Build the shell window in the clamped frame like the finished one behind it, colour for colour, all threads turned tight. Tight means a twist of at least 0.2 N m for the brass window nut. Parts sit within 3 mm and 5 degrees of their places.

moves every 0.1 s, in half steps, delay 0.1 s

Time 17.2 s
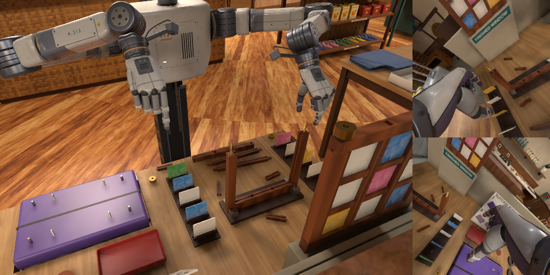C537 R464593400500600500540500408072t515488623i515605624m506543574r490540566l478539560e372567430 L576621428500600500462499592037t515491625i515423625m506457574r490460566l478461560e602576527

L564602457t500490500i500512500
L565602455t500491500i500511500
L562600456t500490500i500506500e490532466
L557596460t500489500i500504500
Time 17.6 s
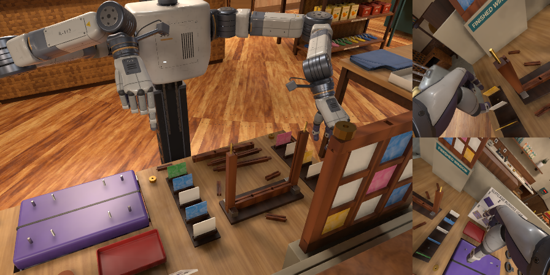C537 R462593400500600500539500408072t515488623i515605624m506543574r490540566l478539560e372567430 L589641420499600501462499592018t515479625i516436626m506457574r490460566l478461560e600583522

L546574467t500498499i500505499
L532550477t501488497i502515496m500500498r500500498l501500498
L516524489t500497499i500503499m500500501r500500499l501500500
Lt501487497i502510496m500500498r500500498l500500498
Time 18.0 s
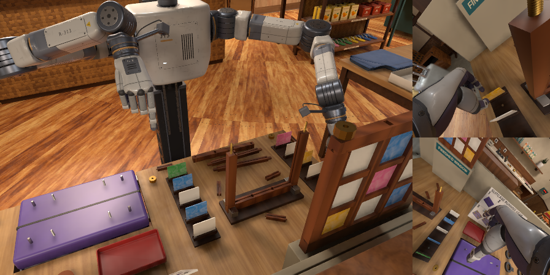C537 R462593399500600500539500408072t515488623i515605624m506543574r490540566l478539560e372567430 L597655414500600500462500592003t516469623i517446624m506457573r490460565l479461559e599588517

Lt499501501i498491502m500500501r500500501l500500501
L498498499t500499500i500499500r501500500l500499500
Lt501494498i501505498m500500498r500499498l500499498
Lt499503501i499495501m500500501r500500501l500500501
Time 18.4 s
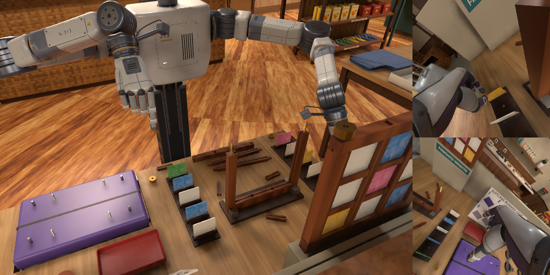C537 R462593400500600500539500408072t515488623i515605624m506543574r490540566l478539560e372567430 L597655414500600500462500592000t516465623i517445623m506456574r490460565l479460559e599588517

Lt499504502m500500501l500501501
Lr500500502l500500501
Ll501500500
hold
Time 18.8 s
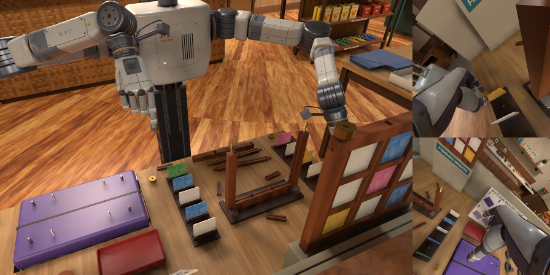C537 R462593400500600500539500408072t515488623i515605624m506543574r490540566l478539560e372567430 L597655414500600500462500592007t515469625i515439625m506456575r490459566l479461559e599588517

hold
L500518500501500498500
L500534500
L500538500
L500528500t500493500i500503501
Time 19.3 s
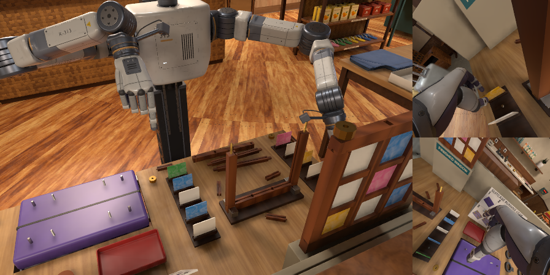C537 R462593400500600500539500408072t515488623i515605624m506543574r490540566l478539560e372567430 L597660414500600500462500592007t515469625i515439625m506456575r490459566l479461559e598590516

L500514500
L500508500t500493500i500505500
Lt500494500i501507500
Lt500495500i501507500
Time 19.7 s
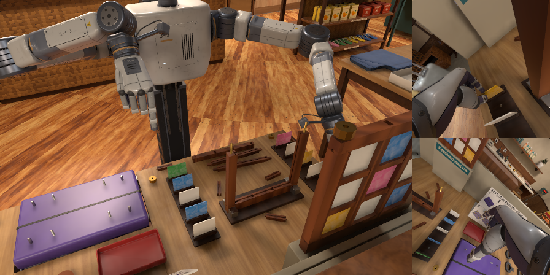C537 R462593400500600500539500408072t515488623i515605624m506543574r490540566l478539560e372567430 L597662414501600500462500592000t515461625i516443626m506456574r490459566l479461559e598591516

Lt500496499i501506499
Lt501494498i501506498m500500499
Lt501489496i501508496m500500497r500500497l500500498
L500486500t502484494i502509496
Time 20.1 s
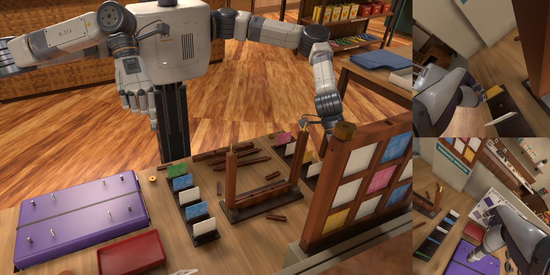C537 R462593400500600500539500408072t515488623i515605624m506543574r490540566l478539560e372567430 L597662414501600500462500592000t515460625i516447626m506456573r490459565l479461558e598591516

L500464500m500500497r500500497l501500497
L486436492t501486496i502512496m500500497r500500497
L464416478t501488496i502513495m500500497r500500497l501500498e496466484
L439408461i502514495m500500497r500500497l500500498e487462464
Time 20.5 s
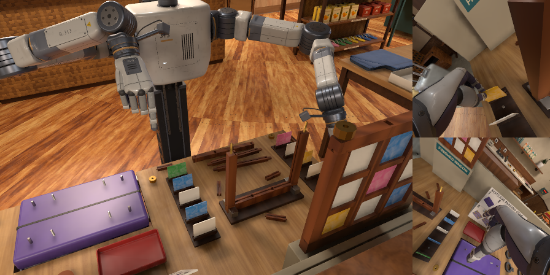C537 R462593400500600500539500408072t515488623i515605624m506543574r490540566l478539560e372567430 L595652412500600500462500592000t514457624i517445626m506456570r490460562l479461556e598587516

L430408450498498499500e481460451
L422416448497496498500m500500497r500500497l500500498e477464446
L421416450495494497500
L415416455t502489496m500500497r500499497l500499498
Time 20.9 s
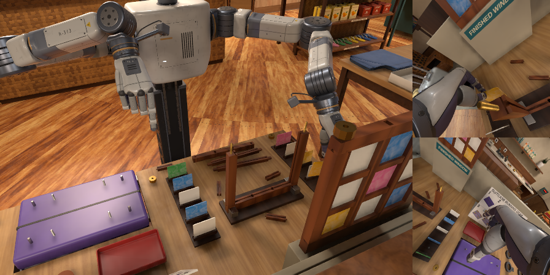C537 R462593400500600500539500408072t515488623i515605624m506543574r490540566l478539560e372567430 L580634402502600498460502591000t515457624i518446626m506456566r490460559l479461554e594580506

L410422467496496500500
L400428479496496500500i501513495m500499497l500499498e468464453
L394436490495494497500e468464457
L390440496495496497500t503488496r499499499l500499499e465462458
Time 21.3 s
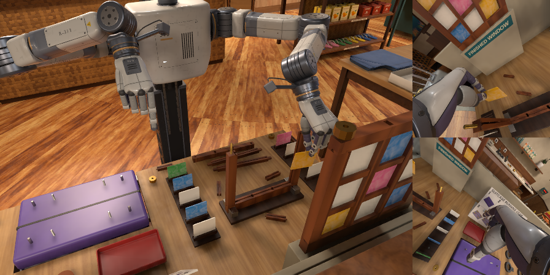C537 R462593400500600500539500408072t515488623i515605624m506543574r490540566l478539560e372567430 L562620397503600495457506590000t515457624i517446626m506455563r490459557l479459551e588573497

L387444502497496498500
L387444504497496498500
L386444503497496498500
L400448503497496498500
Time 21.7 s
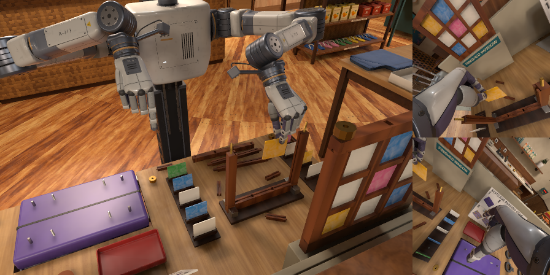C537 R462593400500600500539500408072t515488623i515605624m506543574r490540566l478539560e372567430 L540609398505600492454509588000t515457624i517446626m506455563r490458556l478459551e580567488

L425462501e460470469
L451472500497498501500
L467482501
L478488501
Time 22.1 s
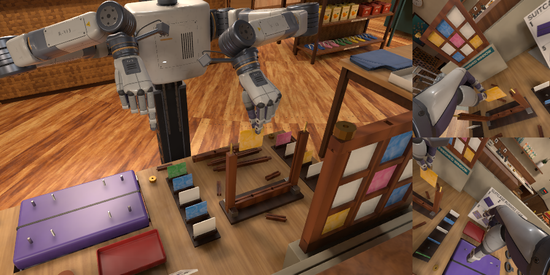C537 R462593400500600500539500408072t515488623i515605624m506543574r490540566l478539560e372567430 L528603398505599490453511588000t515457624i517446626m506455563r490458556l478459551e573563483

L488494500500500500500
hold
hold
hold
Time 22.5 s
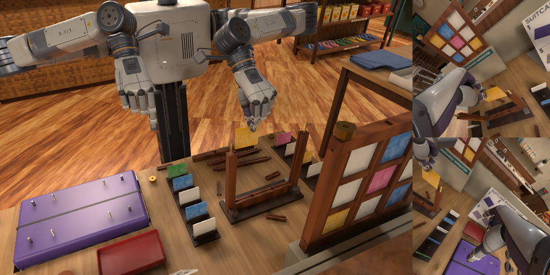C537 R462593400500600500539500408072t515488623i515605624m506543574r490540566l478539560e372567430 L527602398505599490453511588000t515457624i517446626m506455563r490458556l478459551e572562483

R500500500 L500502500498496499500
L499502502497492498500
L498502503494490499500
L498502503494490499500
L499504502497492498500
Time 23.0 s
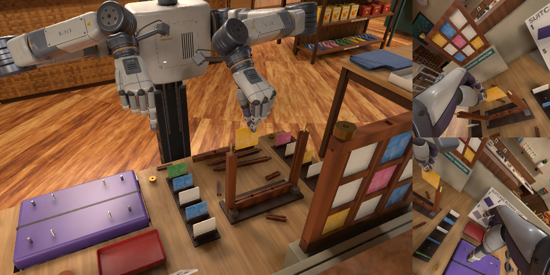C537 R462593400500600500539500408072t515488623i515605624m506543574r490540566l478539560e372567430 L526602398507599488449514585000t515457624i517446626m506455563r490458556l478459551e572562482

L497508501
L500516500
L500528500
L502560501
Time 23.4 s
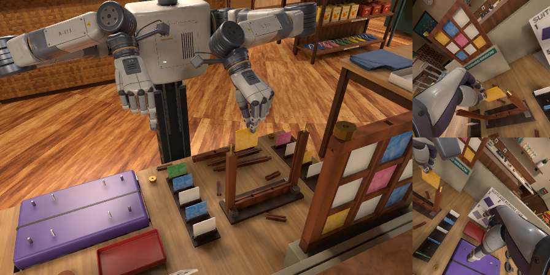C537 R462593400500600500539500408072t515488623i515605624m506543574r490540566l478539560e372567430 L526604398508599487446515583000t515457624i517446626m506455563r490458556l478459551e572564481

L500590500e507538497
L500614500
L501618498
L498620499
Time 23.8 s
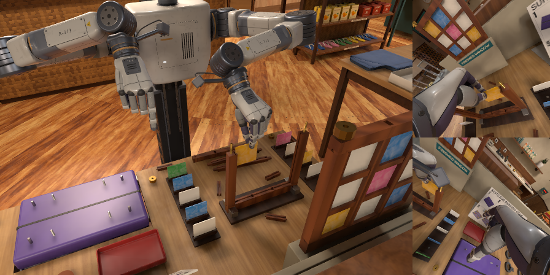C537 R462593400500600500539500408072t515488623i515605624m506543574r490540566l478539560e372567430 L526622398508599487447515583000t515457624i517446626m506455563r490458556l478459551e572573480

L498618499e497558493
L499616502e491554492
L502608501t504488496r500499499
L499584502
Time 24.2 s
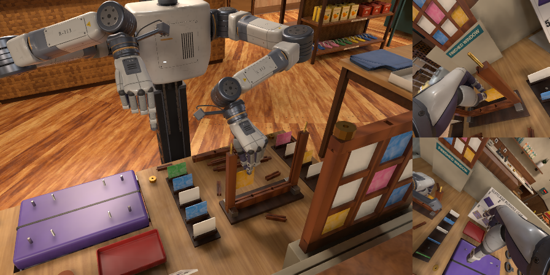C537 R462593400500600500539500408072t515488623i515605624m506543574r490540566l478539560e372567430 L526645398508599488447515583000t515457624i517446626m506455563r490458556l478459551e571584479

L498552499
L498520499
hold
L500500500
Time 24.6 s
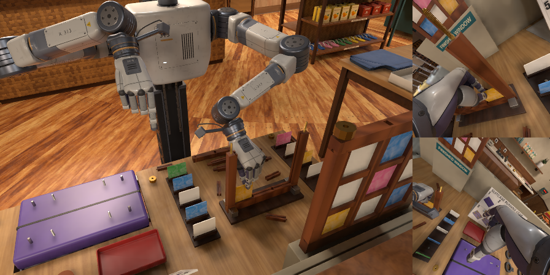C537 R462593400500600500539500408072t515488623i515605624m506543574r490540566l478539560e372567430 L526654398508599487447515583000t515457625i517446626m506455563r490457556l478459551e570589479

hold
hold
Lt502494498i501506498
Lt501500500i500499500
Lt500502500i500498500
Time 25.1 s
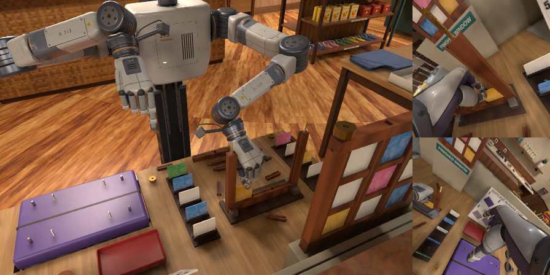C537 R462593400500600500539500408072t515488623i515605624m506543574r490540566l478539560e372567430 L526654398508599487447515583000t515458625i517445626m506455563r490457556l478459551e570589479

Lt500504500i499496500
Lt500508500i499494499m500500502r500501502l500501502
Lt500508499m500503504r500503503l501503503
Lt500505500i499498500m500501507r500502506l501502505
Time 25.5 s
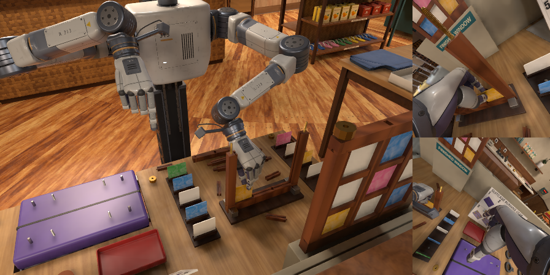C537 R462593400500600500539500408072t515488623i515605624m506543574r490540566l478539560e372567430 L526654398508599487447515583002t515464624i516440625m506456565r490459558l478460553e570589479

Lm500500504r500501504l500501503
L499486502t500506500i499495500m500500503r500500503l500500502
L499462502m500500502r500500502l500500502
L485454521498502503500m500500502r500500502e512474507
